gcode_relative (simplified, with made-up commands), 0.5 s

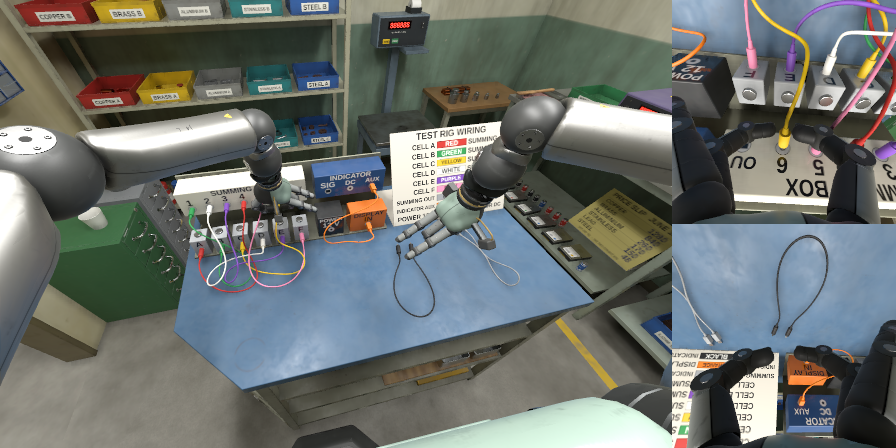R 491 -336 1037, 20 4 -98, -19 98 1, 21, tips 0 -20 129, 23 102 129, 0 18 131, -23 101 131. L 712 42 990, 34 0 -94, -2 100 -1, 16, tips 0 18 128, 23 -103 129, 0 -16 130, -23 -102 129. Base. Camera 135 -17 1515, 68 -13 -73, -19 -98 0

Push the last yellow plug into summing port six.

T1 G91 G1 X0.0 Y0.0 Z0.0 A0.0 B0.0 C0.0 S20.7
T2 G91 G1 X0.0 Y0.0 Z0.0 A0.0 B0.0 C0.0 S0.0
T2 M100 (thumb) 0.0 -3.5 -1.5
T2 M100 (index) 0.0 1.5 0.9
T2 M100 (middle) 0.0 7.3 -3.5
